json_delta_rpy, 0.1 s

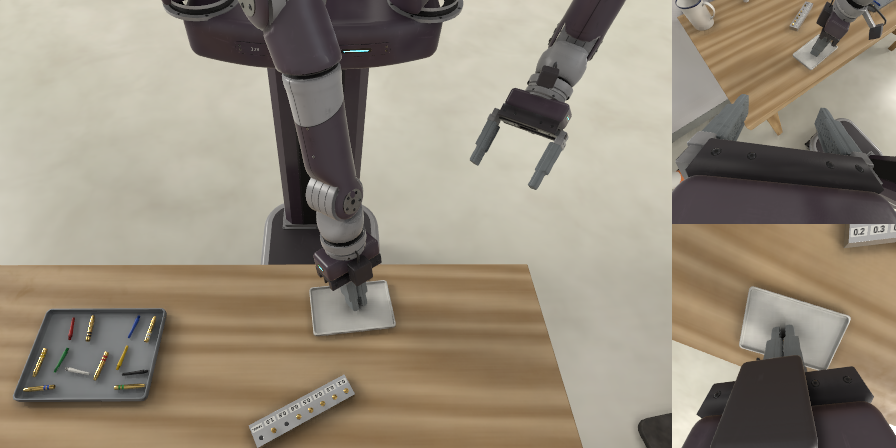R 467 73 20, 25 17 -95, 55 -84 0, 7. L 308 319 176, 62 -44 -65, -68 -72 -17, 94. Camera 819 28 720, -59 2 -81, 1 100 1

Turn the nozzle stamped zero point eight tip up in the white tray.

{"right": {"grip": 0.00}}
